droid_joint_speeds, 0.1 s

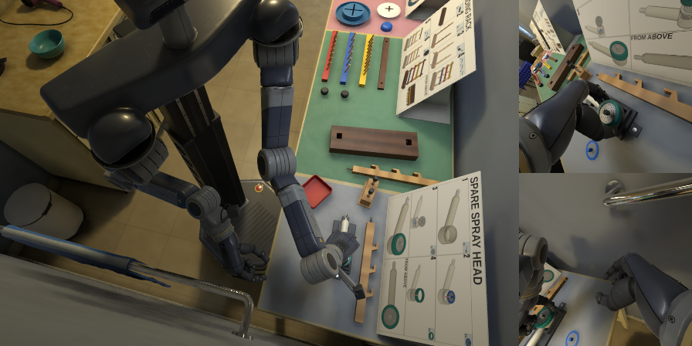R joints -17 -33 -4 132 -36 -49 102, 386 -162 160, 62 44 -65, 58 -82 0, 17, tips 15 24 124, 15 70 126, 6 43 74, -10 40 67, -22 39 59. L joints -45 47 25 46 -51 -106 113, 508 37 54, 1 0 -100, 1 -100 0, 52, tips 14 -12 124, 24 -79 126, 6 -79 125, -10 -43 56, -22 -42 51. Torso joints 696. Base. Camera 531 -224 1009, -37 26 -89, 69 72 -8

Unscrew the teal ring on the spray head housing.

[0.00, -0.02, 0.00, 0.01, -0.01, 0.01, 0.01, 0.82, 0.000, 0.000, 0.000, 0.000, 0.000, 0.000, 0.000, 0.000, 0.000, 0.000, 0.000, 0.000, 0.000, 0.000, 0.000, -0.03, -0.03, 0.00, 0.06, 0.00, -0.01, 0.09, 0.62, 0.010, -0.010, 0.002, 0.000, 0.000, 0.000, 0.000, 0.000, 0.000, 0.000, 0.000, 0.000, 0.000, 0.000, 0.000, 0.000, 0.000, 0.000, 0.00]
